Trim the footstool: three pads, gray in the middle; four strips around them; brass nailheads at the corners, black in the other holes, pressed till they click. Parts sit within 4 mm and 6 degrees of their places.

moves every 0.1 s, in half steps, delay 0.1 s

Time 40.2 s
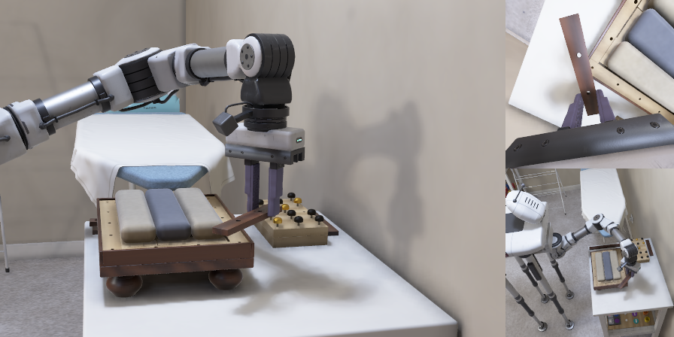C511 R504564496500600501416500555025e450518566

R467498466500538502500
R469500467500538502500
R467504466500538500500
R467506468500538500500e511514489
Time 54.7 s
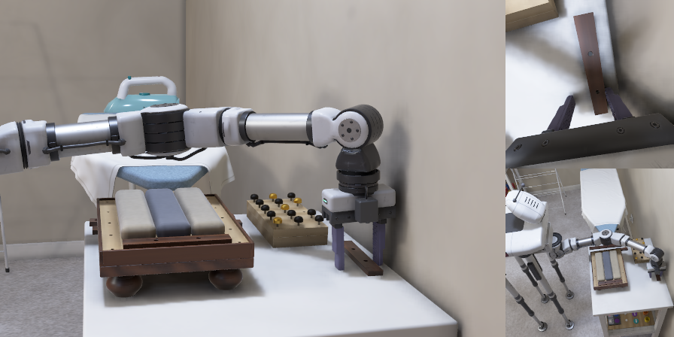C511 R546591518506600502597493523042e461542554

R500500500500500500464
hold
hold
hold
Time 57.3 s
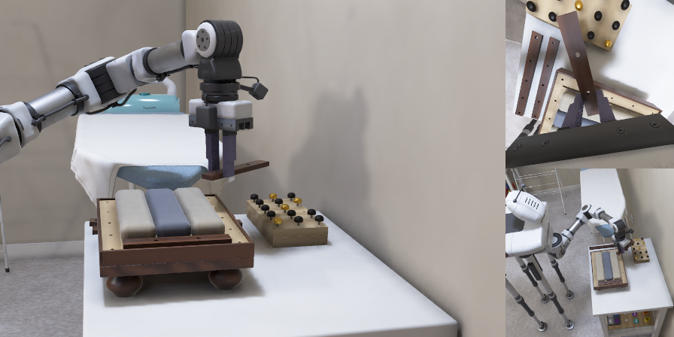C511 R482560542502600499572498431025e415523604

R410510535502540502500e418502537
R410512535502540502500e410498533
R410512535502540502500e412512531
R414516535502540502500e411512527
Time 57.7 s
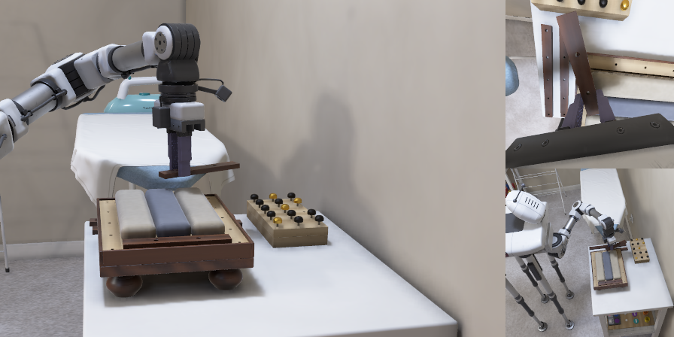C511 R462562549501600500549500413025e396524611

R422518534502536502500e411506519
R439516524500528502500e430510513
R462516514500518502500
R483510506
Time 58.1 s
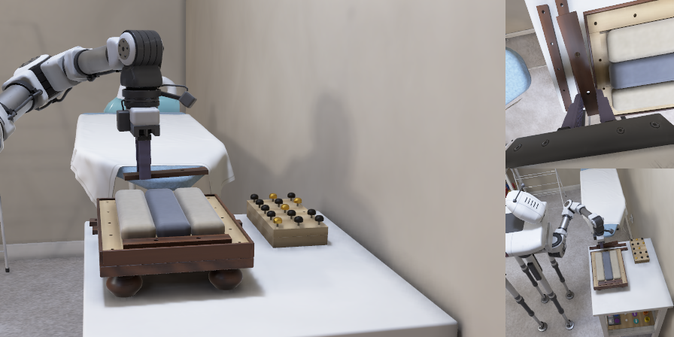C511 R447565555500600500527500404025e382527614

R494504501500502500500
hold
hold
R502498500
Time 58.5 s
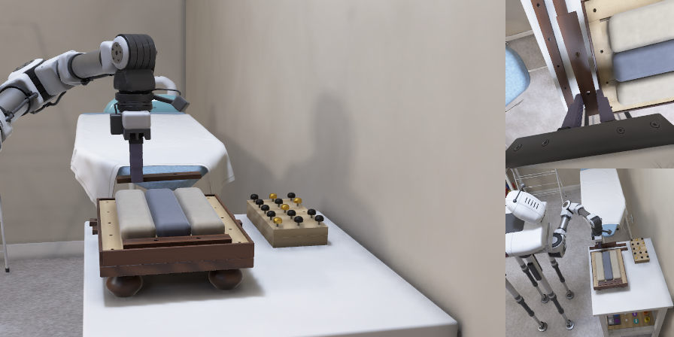C511 R446567556500600500525500403025e381527614

hold
hold
hold
R501510490
R500522478
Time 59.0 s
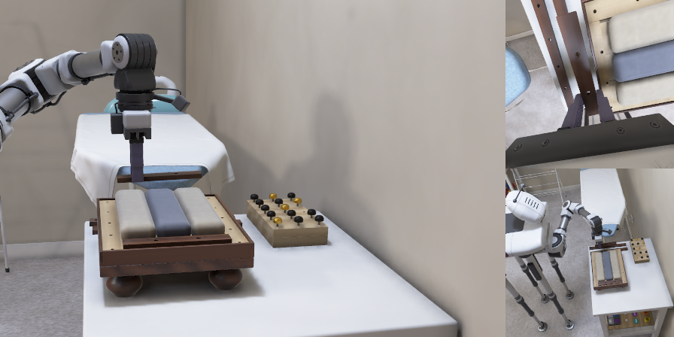C511 R446566556500600500525500403025e382527614

R501526472500500502500
R501524474
R502516484
R501510494500500500510
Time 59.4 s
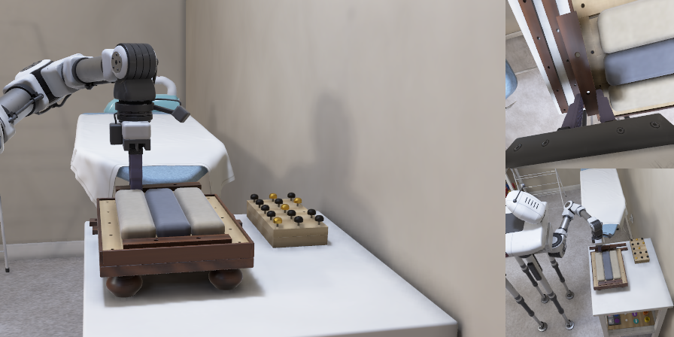C511 R446572550499600501525501403025e386528614

R500504500500500500504
hold
hold
hold
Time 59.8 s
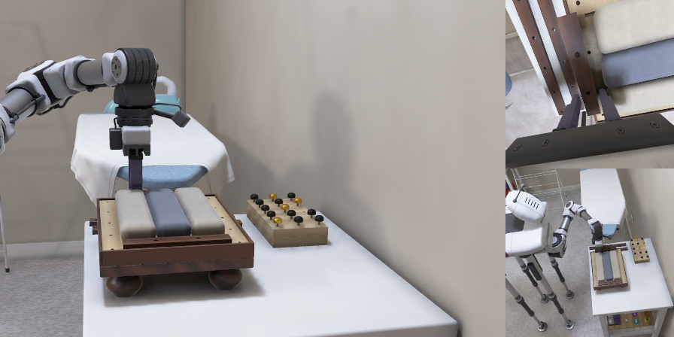C511 R446572550499600501525501403029e386528614

hold
R500498500
R500484500
R500470502
R507468511
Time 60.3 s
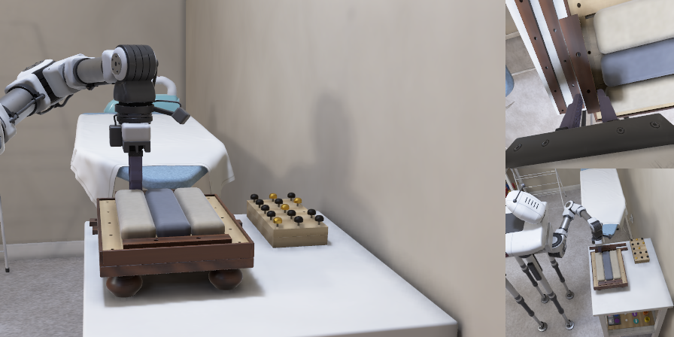C511 R446569550499600501525501403029e386527614

R516474524
R526484541
R531494552e484488498
R529508545e478474496
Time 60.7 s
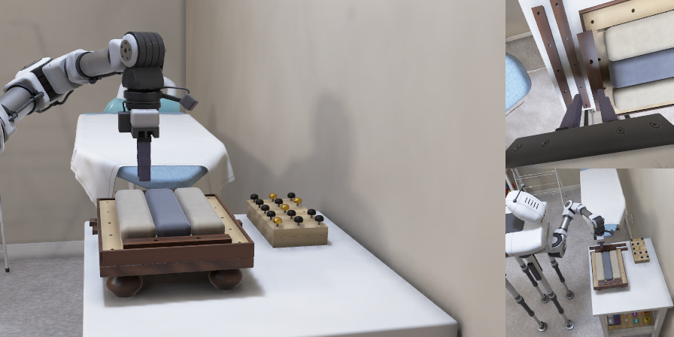C511 R451565558499600500525500403029e384526614

R521518532e484484496
R512530517
R506534505
R503524488
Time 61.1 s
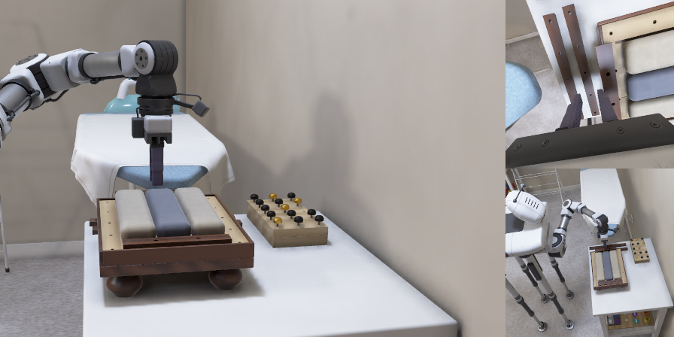C511 R454571562499600500525501403029e382525614

R504510478
R507502477
R504500482
R501500488
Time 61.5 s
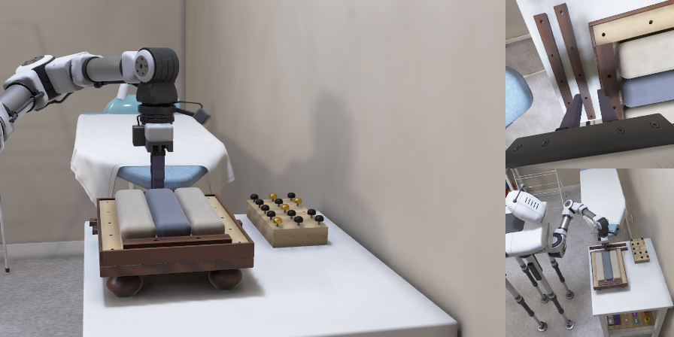C511 R455572558499600501525501403029e386525613

R501500494
hold
hold
hold
R500496502
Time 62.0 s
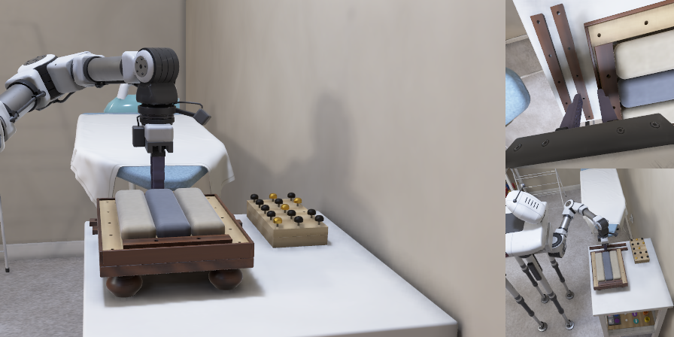C511 R455572557499600501525501403029e386525613

R497492506500500500507
R485484506
R471478505
R455484505500500498500
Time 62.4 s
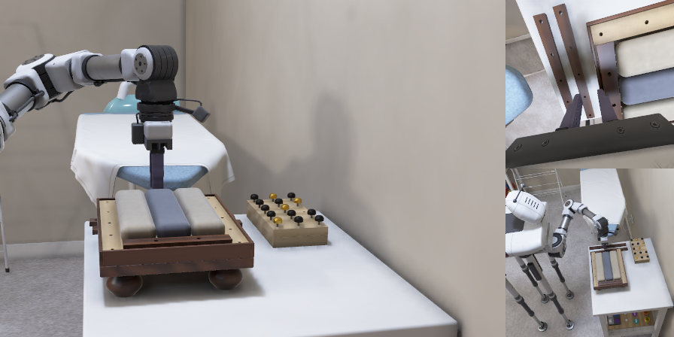C511 R453570558499600501525501403036e383524613

R443498508
R439520507
R445540506502500500500
R465552504e463522504
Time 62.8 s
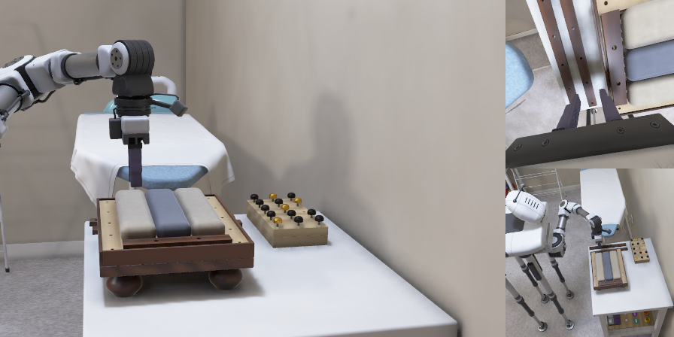C511 R442571560500600501525501403036e371528615

R484550502
R494530499
R498510500
hold
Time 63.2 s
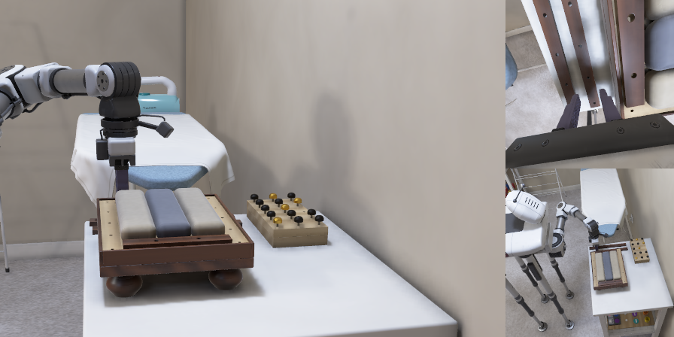C511 R438580560500600502525502403036e368531615

hold
hold
R500524498
R498546498498500500500
R498556498
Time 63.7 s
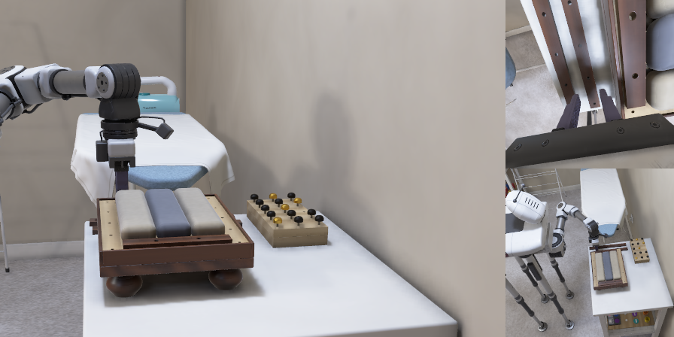C511 R438583560500600501525501403036e368533616

R498552500
R500534500
R500516500
R500504500
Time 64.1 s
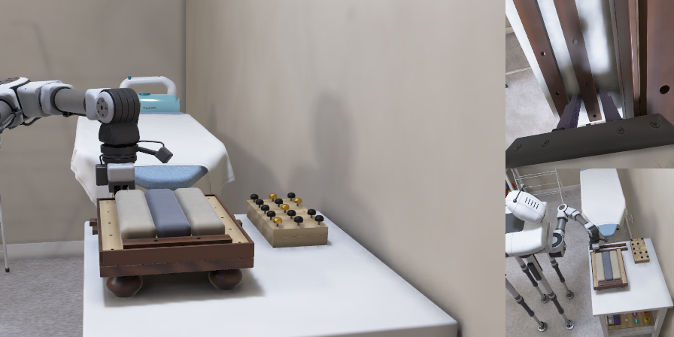C511 R438592560500600501525501403036e368537616

hold
R500500500500500502464
hold
R500500500500500500500
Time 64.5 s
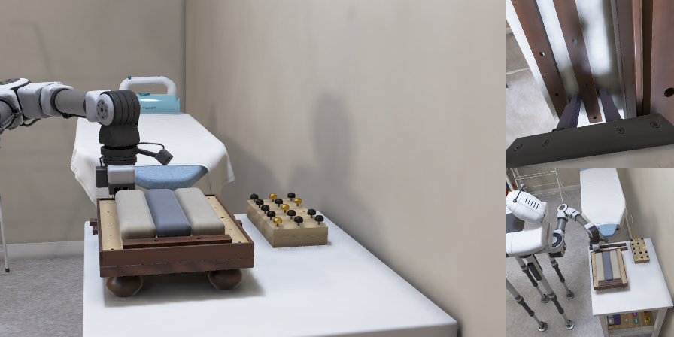C511 R437592560499600501525501403036e369537616

hold
hold
hold
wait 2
R500474500
